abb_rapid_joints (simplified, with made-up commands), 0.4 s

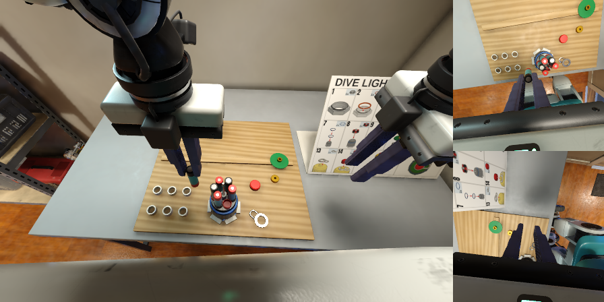R joints 97 70 -75 136 -73 103 -16, 301 -265 1025, 0 0 -100, -99 11 0, 25. L joints 130 24 -107 122 -58 73 83, 305 60 1039, 0 0 -100, -8 -100 0, 17. Torso joints 365. Base. Head -2 55. Camera 142 -3 1324, 57 -2 -82, -4 -100 0
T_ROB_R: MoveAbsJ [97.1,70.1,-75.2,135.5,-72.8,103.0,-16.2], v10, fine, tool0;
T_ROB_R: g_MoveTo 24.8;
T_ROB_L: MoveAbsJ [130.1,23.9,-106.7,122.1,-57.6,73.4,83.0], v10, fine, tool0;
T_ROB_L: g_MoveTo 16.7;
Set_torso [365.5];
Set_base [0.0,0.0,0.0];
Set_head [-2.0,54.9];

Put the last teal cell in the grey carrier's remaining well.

T_ROB_R: MoveAbsJ [97.1,70.2,-75.2,135.5,-72.8,103.0,-16.3], v10, fine, tool0;
T_ROB_L: MoveAbsJ [134.5,13.0,-102.3,114.4,-49.6,73.7,98.2], v200, fine, tool0;
T_ROB_L: g_MoveTo 10.9;
Set_head [-1.9,54.9];
